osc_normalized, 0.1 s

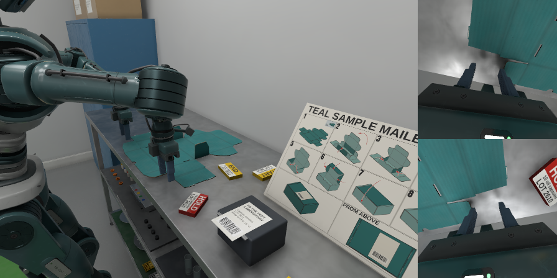R 368 -202 40, 0 -3 -100, 0 -100 3, 50. L 363 202 40, 1 3 -100, 1 -100 -3, 50. Base. Camera 78 -884 474, 51 76 -40, 83 -56 -1

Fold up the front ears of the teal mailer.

[-0.002, -0.001, -0.046, 0.000, 0.000, 0.000, 0.10, 0.001, -0.002, -0.046, 0.000, 0.000, 0.000, 0.08, 0.000, 0.000, 0.000]
